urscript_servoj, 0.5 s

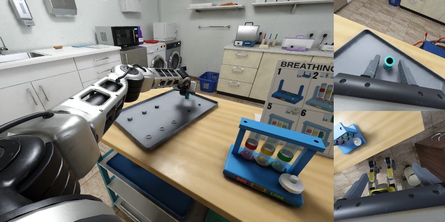R joints 155 35 -119 91 -40 104 -132, 360 -181 337, 0 0 -100, 1 -100 0, 110. L joints 92 42 -114 40 -101 33 38, 708 514 46, 69 32 -65, 41 -91 -1, 46. Torso joints 284. Base. Head 46 32. Camera 103 64 379, 60 61 -53, 71 -70 0
servoj([2.7029, 0.6115, -2.0790, 1.5897, -0.6972, 1.8079, -2.3052]) # right
rq_move(0) # right
servoj([1.6091, 0.7346, -1.9811, 0.7037, -1.7679, 0.5730, 0.6701]) # left
rq_move(148) # left
set_torso([0.284])
set_base([0.000, 0.000, 0.0000])
set_head([0.7949, 0.5535])

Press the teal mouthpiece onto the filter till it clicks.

servoj([1.6048, 0.7336, -1.9808, 0.7018, -1.7690, 0.5688, 0.6714]) # left
rq_move(226) # left
set_base([0.000, 0.000, 0.0005])
